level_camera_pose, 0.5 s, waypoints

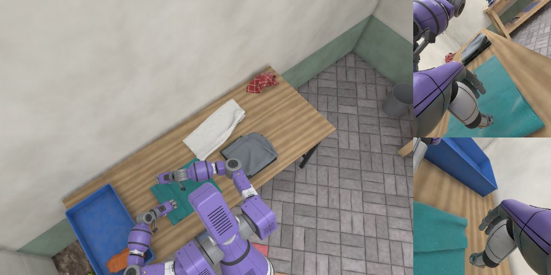R -341 1859 593, -12 95 28, -99 -9 -14, 48, tips 15 15 124, 21 78 125, 4 78 125, -13 78 122. L -303 1883 414, 12 98 17, -79 20 -58, 42, tips 14 -19 125, 21 -76 125, 4 -75 125, -12 -76 122. Base. Camera 1983, -4 90 43, 100 5 0
R415965398488595528401491486048t500500500i500500500m500500500r500500500 L424971354512598517421520442042t500500500i500500500m500500500r500500500 B500500500

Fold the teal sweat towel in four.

R436961406489597522402486512053t500498500i500501500m500503500r500503500 L423968359508599513420515442047t501502500i500499500m500498500r500497500
